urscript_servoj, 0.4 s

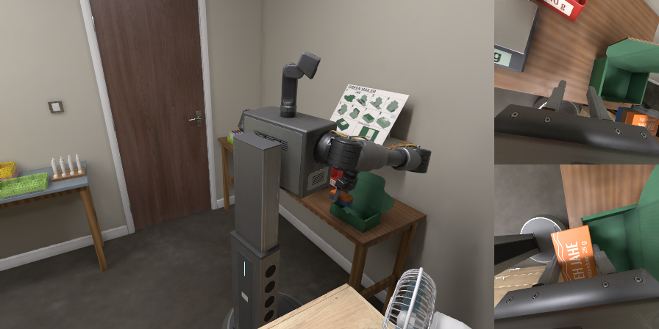R joints 77 20 -97 115 -70 -18 -83, 409 -59 150, 2 24 -97, 100 -9 -1, 55. L joints 64 32 -82 117 -71 -39 -19, 478 113 149, 34 -29 -90, -8 -96 28, 40. Torso joints 853. Base. Camera -784 -793 928, 56 72 -41, 78 -62 -1
servoj([1.3452, 0.3466, -1.6935, 2.0147, -1.2251, -0.3081, -1.4560]) # right
rq_move(129) # right
servoj([1.1243, 0.5552, -1.4396, 2.0500, -1.2355, -0.6735, -0.3318]) # left
rq_move(161) # left
set_torso([0.853])
set_base([0.000, 0.000, 0.0000])

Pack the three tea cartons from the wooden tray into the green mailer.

servoj([1.3456, 0.3413, -1.6939, 2.0121, -1.2265, -0.3084, -1.4530]) # right
rq_move(133) # right
servoj([1.1223, 0.5598, -1.4388, 2.0533, -1.2328, -0.6743, -0.3348]) # left
set_base([-0.004, 0.000, -0.1075])
